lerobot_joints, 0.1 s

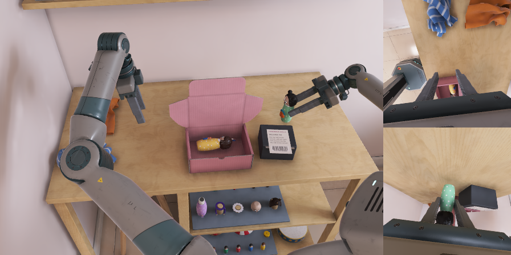R joints 83 30 -82 47 -41 75 99, 795 -138 884, 1 85 -53, -100 1 0, 44. L joints 101 47 -76 64 97 -110 -69, 691 421 1016, 0 -17 -99, 100 -2 0, 55. Torso joints 562. Base. Camera -142 328 1768, 70 -6 -71, -10 -99 -1
{"right_j1.pos": 82.9, "right_j2.pos": 29.7, "right_j3.pos": -81.6, "right_j4.pos": 47.0, "right_j5.pos": -41.0, "right_j6.pos": 74.7, "right_j7.pos": 98.8, "right_grip.pos": 34, "left_j1.pos": 100.8, "left_j2.pos": 46.7, "left_j3.pos": -75.7, "left_j4.pos": 64.5, "left_j5.pos": 97.0, "left_j6.pos": -109.6, "left_j7.pos": -69.2, "left_grip.pos": 43, "t1.pos": 561.8, "forward.pos": 0.0, "left.pos": 0.0, "turn_left.pos": 0.0}

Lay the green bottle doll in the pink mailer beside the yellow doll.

{"right_j1.pos": 88.1, "right_j2.pos": 31.8, "right_j3.pos": -81.8, "right_j4.pos": 53.9, "right_j5.pos": -40.9, "right_j6.pos": 73.8, "right_j7.pos": 106.2, "right_grip.pos": 26, "left_j1.pos": 100.8, "left_j2.pos": 46.7, "left_j3.pos": -75.7, "left_j4.pos": 64.3, "left_j5.pos": 97.1, "left_j6.pos": -109.7, "left_j7.pos": -69.2, "left_grip.pos": 43, "t1.pos": 561.9, "forward.pos": 0.1, "left.pos": -0.1, "turn_left.pos": 0.0}
